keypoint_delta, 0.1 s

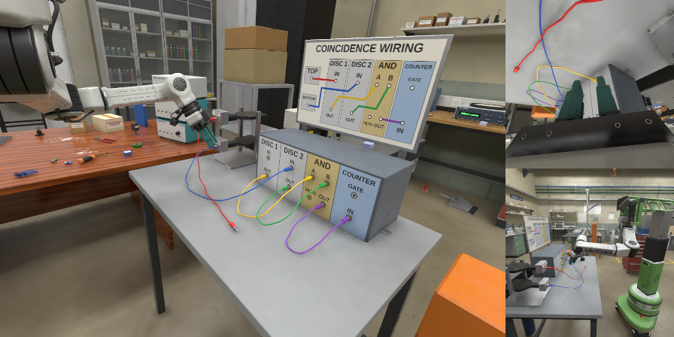R -136 276 893, 53 85 -1, 2 0 100, 25. Base. Camera 457, 2 39 92, 100 -5 0

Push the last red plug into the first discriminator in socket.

R516519470489501476505501483 B500500500
